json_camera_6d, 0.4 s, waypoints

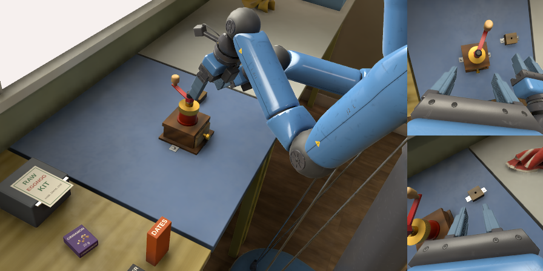R 63 -161 1249, -55 15 82, 74 -37 56, 36. L 10 -124 1076, -34 53 78, 72 -39 58, 80. Base. Camera 813, 11 -75 -65
{"right": {"position": [0.063, -0.161, 1.249], "rotation": [-0.385, -0.918, -0.092, 0.744, -0.368, 0.558], "gripper": 0.036}, "left": {"position": [0.010, -0.124, 1.076], "rotation": [-0.607, -0.757, 0.243, 0.716, -0.388, 0.580], "gripper": 0.080}, "base": [0.000, 0.000, 0.000]}

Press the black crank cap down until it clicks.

{"done": true}
